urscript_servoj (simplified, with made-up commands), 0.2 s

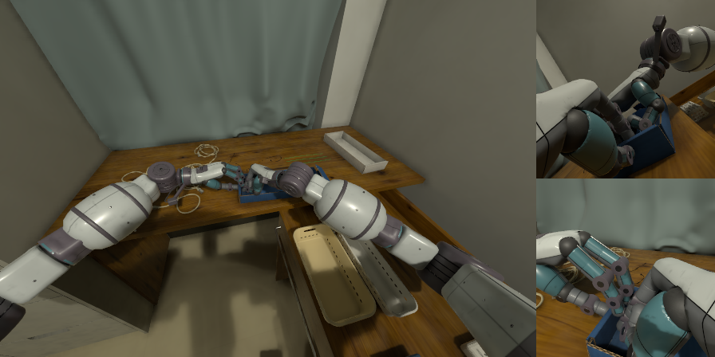R joints 68 38 -48 111 37 -50 59, 755 -1 121, 12 57 -81, 97 11 22, 0, tips 30 55 99, 26 60 154, 8 55 93. L joints 77 42 -55 89 132 -46 -76, 758 33 143, 11 -67 -73, -11 72 -68, 7, tips 22 -51 151, 30 -77 155, 6 -80 155. Torso joints 411. Base. Head -9 40. Camera 226 -12 613, 76 -11 -64, -15 -99 0
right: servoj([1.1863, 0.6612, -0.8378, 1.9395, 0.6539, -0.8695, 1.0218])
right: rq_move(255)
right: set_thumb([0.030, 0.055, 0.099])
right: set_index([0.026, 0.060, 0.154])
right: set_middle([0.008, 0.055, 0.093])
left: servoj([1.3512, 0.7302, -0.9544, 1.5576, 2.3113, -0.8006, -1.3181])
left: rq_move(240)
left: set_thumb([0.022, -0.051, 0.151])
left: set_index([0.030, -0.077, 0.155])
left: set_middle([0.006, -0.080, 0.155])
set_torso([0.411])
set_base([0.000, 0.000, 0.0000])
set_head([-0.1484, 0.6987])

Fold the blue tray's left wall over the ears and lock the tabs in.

right: servoj([1.1703, 0.6587, -0.8332, 1.9433, 0.6254, -0.8500, 1.0297])
right: set_thumb([0.029, 0.055, 0.100])
right: set_index([0.026, 0.058, 0.154])
right: set_middle([0.008, 0.054, 0.094])
left: servoj([1.3489, 0.7181, -0.9678, 1.5404, 2.2992, -0.7986, -1.3204])
left: rq_move(255)
left: set_thumb([0.023, -0.059, 0.148])
left: set_index([0.029, -0.065, 0.151])
left: set_middle([0.006, -0.071, 0.152])
set_base([0.000, 0.000, 0.0001])
